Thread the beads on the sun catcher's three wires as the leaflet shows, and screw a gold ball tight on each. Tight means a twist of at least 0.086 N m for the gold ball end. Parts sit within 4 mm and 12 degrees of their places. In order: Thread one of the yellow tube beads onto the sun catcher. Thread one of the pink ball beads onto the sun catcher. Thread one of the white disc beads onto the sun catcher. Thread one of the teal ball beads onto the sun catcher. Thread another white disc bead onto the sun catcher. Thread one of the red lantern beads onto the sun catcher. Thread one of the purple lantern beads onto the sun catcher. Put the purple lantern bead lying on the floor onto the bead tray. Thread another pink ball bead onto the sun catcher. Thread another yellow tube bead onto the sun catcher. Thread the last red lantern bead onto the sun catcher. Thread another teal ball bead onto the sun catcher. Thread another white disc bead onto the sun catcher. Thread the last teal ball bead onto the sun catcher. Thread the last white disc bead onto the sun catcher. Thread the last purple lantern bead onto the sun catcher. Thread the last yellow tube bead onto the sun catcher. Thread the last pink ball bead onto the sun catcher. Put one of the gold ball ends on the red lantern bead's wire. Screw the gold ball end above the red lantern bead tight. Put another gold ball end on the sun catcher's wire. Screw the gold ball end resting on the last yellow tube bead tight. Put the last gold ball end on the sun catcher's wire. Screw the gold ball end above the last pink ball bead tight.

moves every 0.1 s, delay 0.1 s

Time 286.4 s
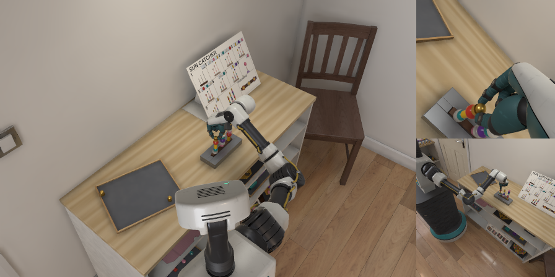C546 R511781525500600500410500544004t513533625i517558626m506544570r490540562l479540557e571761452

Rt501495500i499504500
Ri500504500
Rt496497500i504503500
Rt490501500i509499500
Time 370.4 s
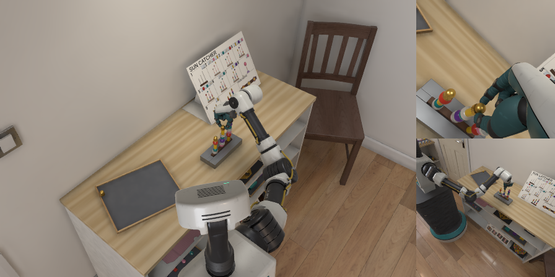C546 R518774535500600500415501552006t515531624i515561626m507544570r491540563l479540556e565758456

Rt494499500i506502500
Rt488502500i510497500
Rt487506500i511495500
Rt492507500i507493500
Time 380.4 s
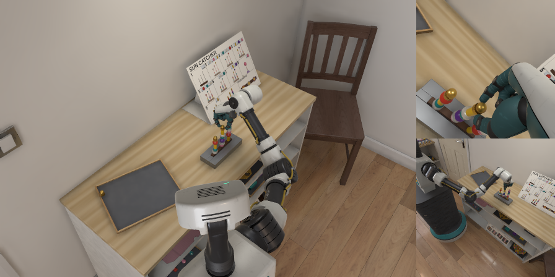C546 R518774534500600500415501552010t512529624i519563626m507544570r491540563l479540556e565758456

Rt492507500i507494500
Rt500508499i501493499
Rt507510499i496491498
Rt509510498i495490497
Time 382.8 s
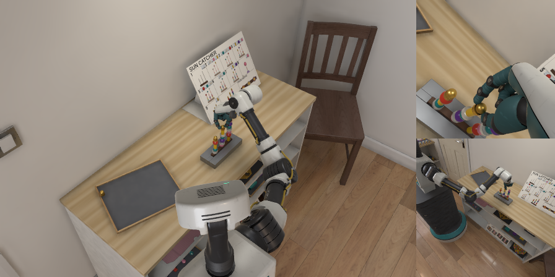C546 R518774534500600500415501552000t505538624i526555625m507544570r491540563l479540556e565758456

hold
Rt508505499i496494498
Rt509505498i496494497
Ri495494497
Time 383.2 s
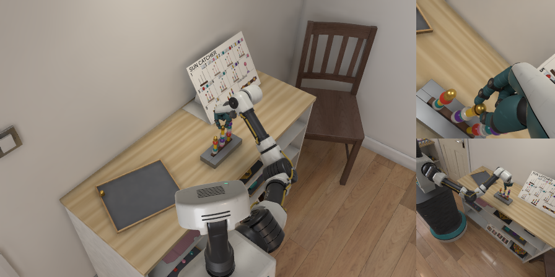C546 R518774534500600500414500552000t506537624i524556626m507544570r491540563l479540556e565758456

Rt510507497i495494496
Rt510508497
Rt510509497i497492497
Rt509510497
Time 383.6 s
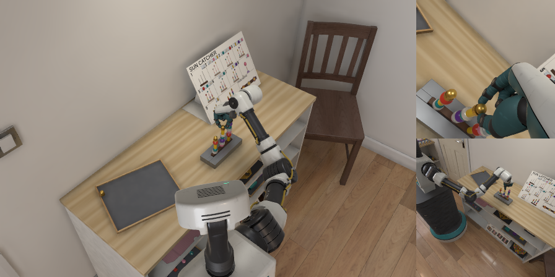C546 R518774534500600500414501552002t509534624i519558625m507544570r491540563l479540556e565758456

Rt505499500i498501500
Rt504496500i499504500
Rt503495500i499506500
Rt499497500i501504500
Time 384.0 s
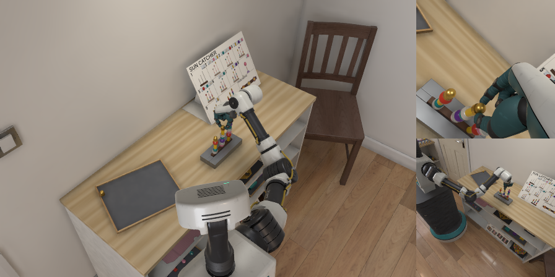C546 R518774535500600500415501552007t515531624i516561625m507544570r491540563l479540556e565758455

Rt493500500i507501500
Rt488504500i511497500
Rt488506500i511494500
Rt494507500i506493500
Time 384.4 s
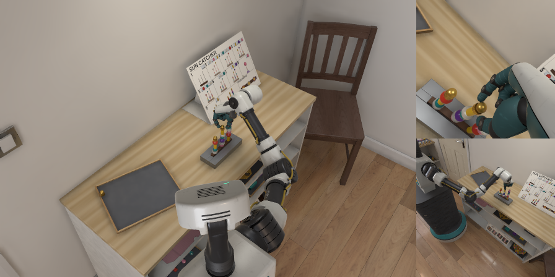C546 R518774534500600500415501552007t507531624i524562625m507544570r491540563l479540556e565758455

Rt501509499i499492499
Rt507510499i495490498
Rt508509498i495490497
Rt508505500i496494498
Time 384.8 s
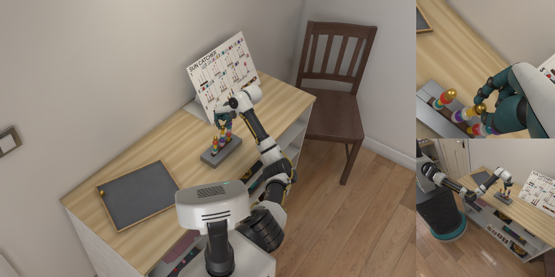C546 R518774534500600500415501552000t505538624i526555626m507544570r491540563l479540556e565758456

Rt508505499
Rt509505499i496494497
Rt510505498i496494497
Rt510506498i495493497
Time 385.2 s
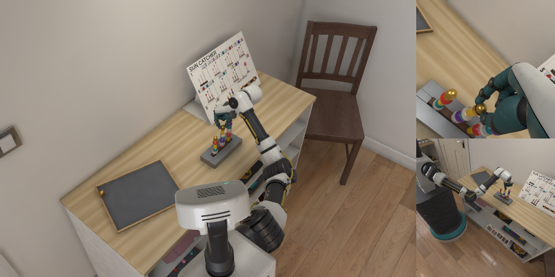C546 R518774534500600500414501552000t506537624i524556626m507544570r491540563l479540556e565758456

Rt511507497
Ri496492497
Rt510509497i498492497
hold
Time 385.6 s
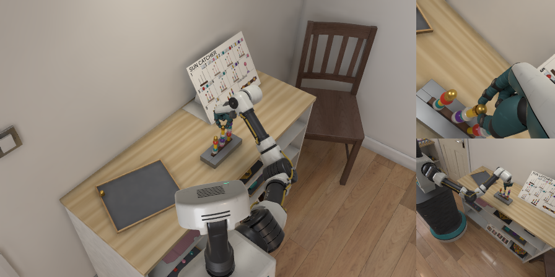C546 R518774534500600500414500552003t510533624i517557625m507544570r491540563l479540556e565758456

Rt506507498i500496498
Rt506500500i499503500
Rt506496500i499506500
Rt504496500
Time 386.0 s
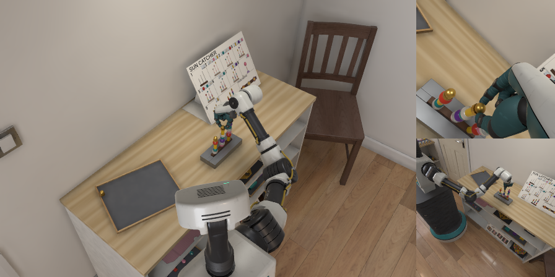C546 R518774535500600500415501552005t514532624i516560625m507544570r491540563l479540556e565758455

Rt501497500
Rt499498500
hold
Rt500501500
Rt500501500i500501500m500500502r500500501l500500501
Rt499500500r499500502l500500502
hold
Rt499498501i499503501m499500502
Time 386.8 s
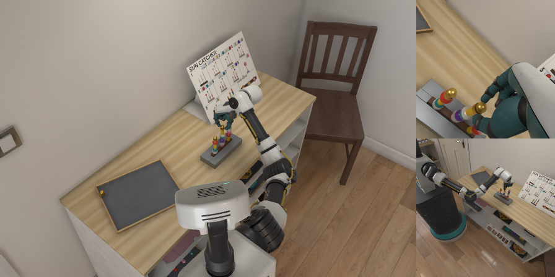C546 R518774534500600500415501552010t516529624i516564625m507544571r491540563l479540556e565758456

Rt499490502i500509501m499500512r500500501
Rt500477502i502523502m498508532
Rt500470501i506532500m499536549r500500501l500499501
Rt501470498i505527499m499558541r500500501
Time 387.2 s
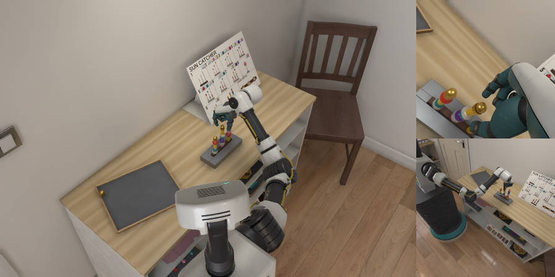C546 R518774534500600500415501552034t515514626i516580628m505546594r490540565l479540558e565758456

Rt500480497i506519497m501547521l500500501
Rt500489497l500500501
Rm501513499
Rm501509499
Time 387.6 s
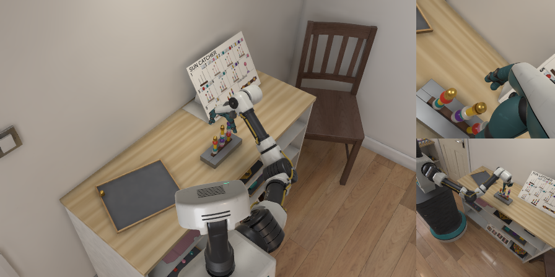C546 R518774534500600500415501552096t515489623i523605625m506598626r490540566l478539559e565758456

Ri501501500
hold
Rt500515501i500487501m500490500
Rt500517501i500488501m500487500
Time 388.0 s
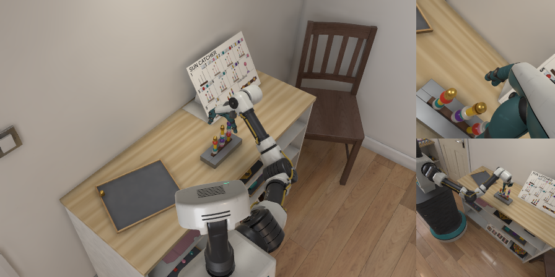C546 R518774534500600500415501552096t515488623i524606624m506606625r490540566l478539560e565758456

Rt500515501i500487500m500488500
Rt500513500i500489500m500488500
Rt500515500i500488500m500488500
Rt500514500i500488500m500488500
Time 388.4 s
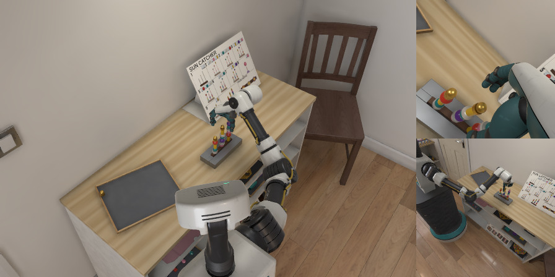C546 R518774534500600500415501552065t515508624i524588625m506589625r490540566l478539560e565758456

Rt500511500i500488500m500488500
Rt500509500i500488500m500488500
Rt500508500i500488500m500488500
Rt500499500i500499500m500499500
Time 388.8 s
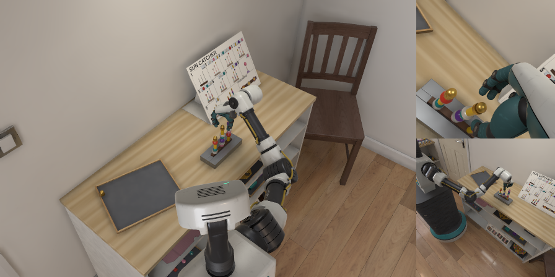C546 R518774534500600500415501552036t515522624i524572625m506574625r490540566l478539560e565758456

Rt501504499i500497499m500498499r500500499l501500499
Rt500503500i500497500m500495500r500500501l501500500
Rt500503500m500495500
Rt500502500m500496500r500500501
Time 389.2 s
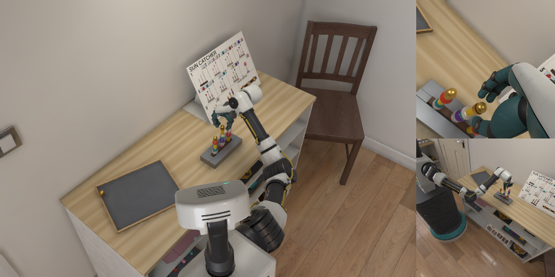C546 R518774534500600500415501552027t515526624i524568625m506569625r490540566l479539559e565758456

Rt500503500r500500499
Rt500501500m500499500r500500499
R500498498501498501500t500502500i500498500m500499500
R500498498501495501500t500499500i500499500
R500498498500491500500i500501500
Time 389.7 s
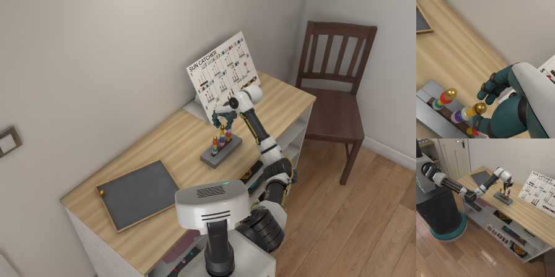C546 R518774534500600500414500550022t515528624i524565626m506566625r490540566l479539560e565758455

R500498499500487500500i500501500
R500498499500485500500
R501498499500483500500
R500498498500482500500
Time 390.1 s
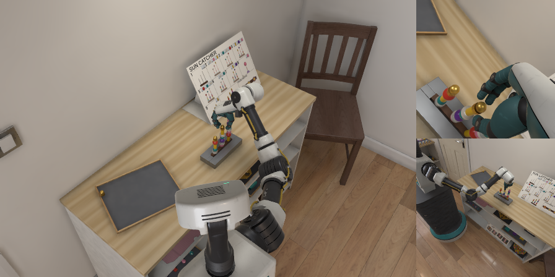C546 R518774535500600500406500534023t515528624i524566625m506566625r490540566l479539560e561757457

R500497498500482500500
R500497498500482500500
R501497498501482500500
R500498498501483500500
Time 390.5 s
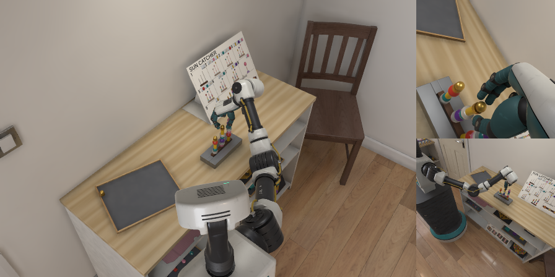C546 R518774535499600500400499509023t515528624i524566625m506566625r490540566l479539560e552753461

R500498497500485500500
R500497497500487500500
R501497497500490500500
R500498497500493499500
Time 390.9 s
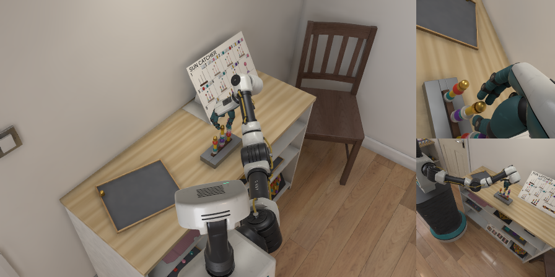C546 R518774535499600500401499489023t515528624i524566625m506566625r490540566l479539560e543746464

hold
hold
hold
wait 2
R500498496
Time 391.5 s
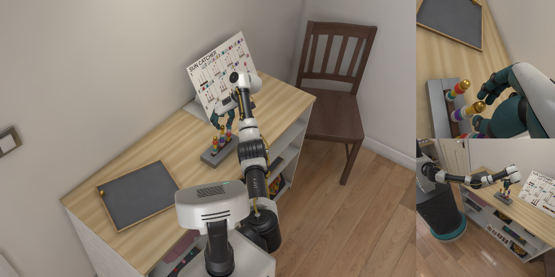C546 R518774535500600500401500484023t515528624i524566625m506566625r490540566l479539560e540741465

R500498495
hold
hold
R500498496
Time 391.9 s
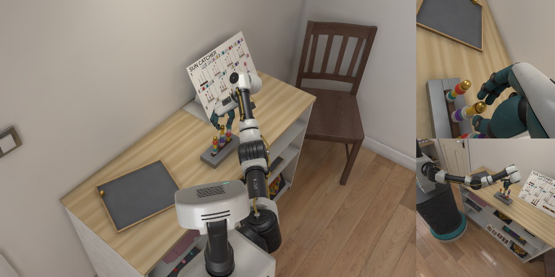C546 R518774535500600500401500485023t515528624i524566625m506566625r490540566l479539560e541743465

hold
Rt500503500i500496500m500497500
Rt500504500i500495500m500496500
Rt500504500i500494500m500496500
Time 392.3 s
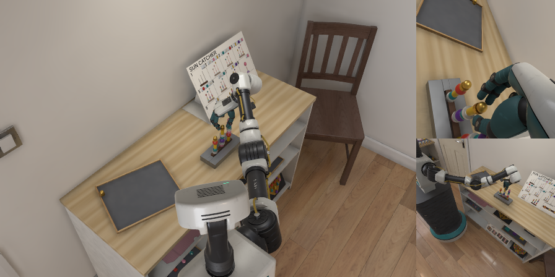C546 R518774534500600500401500484023t515528624i524565626m506565625r490540566l479539560e541743464

Rt500504500i500494500m500496500
Rt500504500i500494500m500496500
Ri500499499m500496500
Rt500501500m500496500
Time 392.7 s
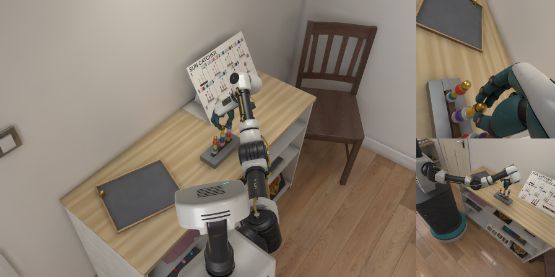C546 R518774534500600500401500484012t515533624i524559626m506560625r490540566l479539560e541743464

Rt500499500i500501499m500495500
Rt500507498i499494499m500498499
Rt501514495i498490498m500496497r500500497l500500498
Rt501517494i498490497m500496496
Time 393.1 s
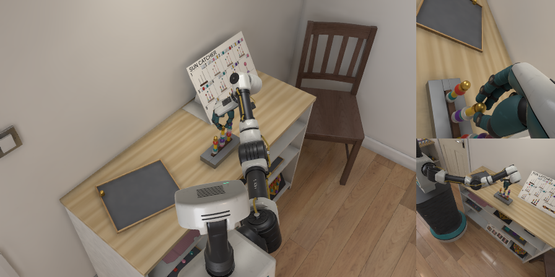C546 R518774534500600500401500484010t515533624i524559625m506557626r490540566l479539560e541743464

R501498497501507500500i498490497m500495497r500500497l501500497
R501498497501515500500m499494497r500500497l501501497
R501498497500520500500t502516495m499493497
R501498497500522501500t503518494i498489496m499492496r500500497l500500498
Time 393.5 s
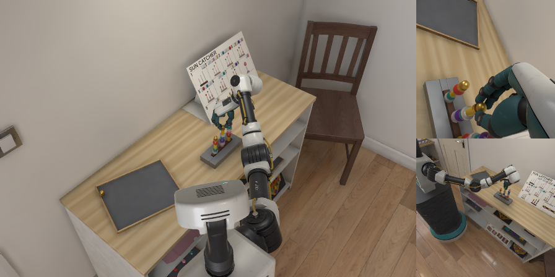C546 R519774535500600501400500494008t514535624i524557626m506558625r490540562l479539556e546748463

R500498498500523501500t505521493i498488496m500491496r500500497l500500498
R500498498500522500500t506521492i497488495l500500498
R500498498500522500500t507521492m500490495r500501497l500501498
R500498498500522500500t508521492l500501498
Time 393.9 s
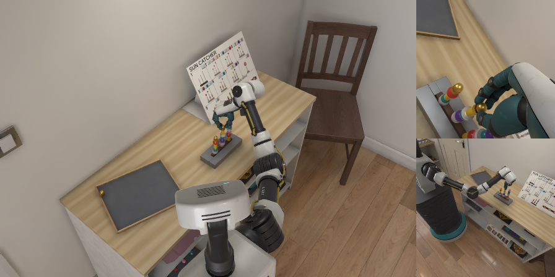C546 R519774534499600500403499524006t511536624i525556626m506558625r490540559l479540554e557755459

R500498497500522500500
R500498498500522500500
R500498498500522500500t510521492r500501499l500501499
R500498498500522500500
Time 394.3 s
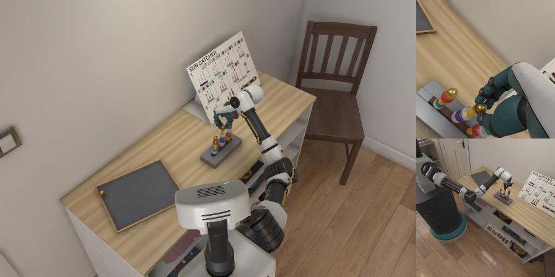C546 R518774534500600500412500548007t511535624i524556625m506558625r490541557l479541552e566758455

R500498498500522500500
R500498498500522500500r499502499
R500498498500522500500
R500498498500523500500
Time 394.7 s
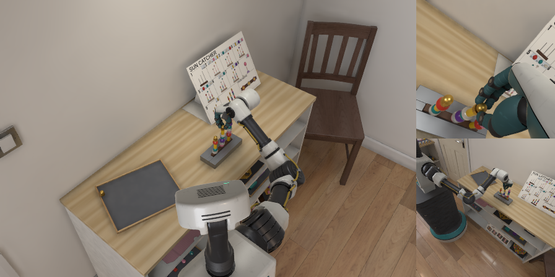C546 R518774534499600500434499575007t512535624i524556625m506558625r490542556l478541551e571759453

R500498498500522499500t511521492
R500498498500522499500
R500498498500522500500
R500498498500522500500t512522491
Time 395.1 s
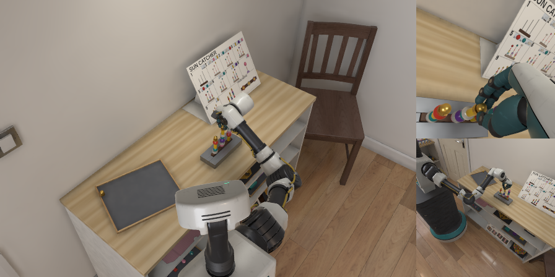C546 R518774534500600501460499592007t512535624i524556625m506558625r490543556l478542551e567764452

R501497498500518500500
R500498498500512499500
R501498499500508499500
R500498499499507499500
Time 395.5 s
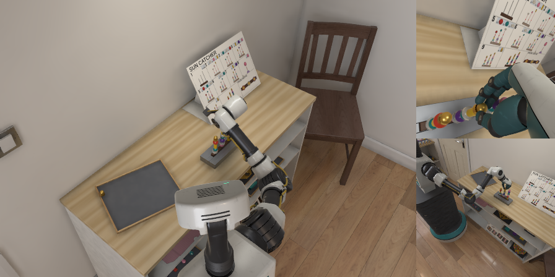C546 R518774534500600501483499599007t513536624i524556625m506559625r490543556l478542551e561768452

R500498499500507500500t512521491m499487494
R500498498500508500500
R501498498500508500500
R500498498500508500500
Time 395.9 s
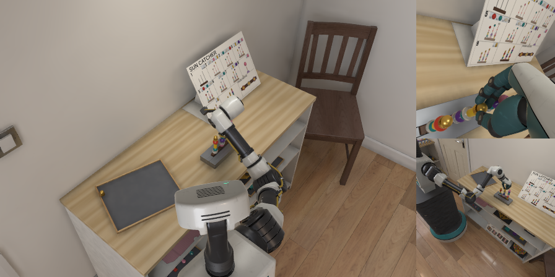C546 R518774534500600501493499600007t513536624i524556625m506559625r490543556l478542551e556770452

R500498498500508500500
R500498498500508500500
R500498499500507499500
R500498499500507499500
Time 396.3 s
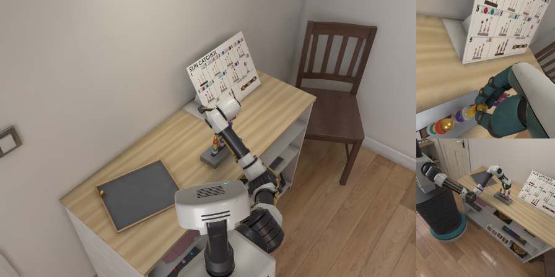C546 R518774534500600501503499600007t514535624i524556625m506559625r490543556l478542551e553772452

R500498498500499500500
hold
hold
hold
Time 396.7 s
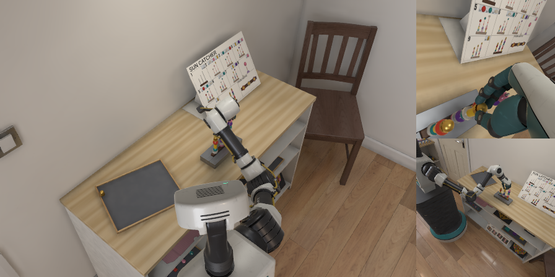C546 R518774534500600501504499600007t515535624i524556625m506559625r490543556l478542551e552772452

hold
Rt509516495i498491497m500491496
Rt503506499i499497499m500497499
Rt500499500i500501500m500501500
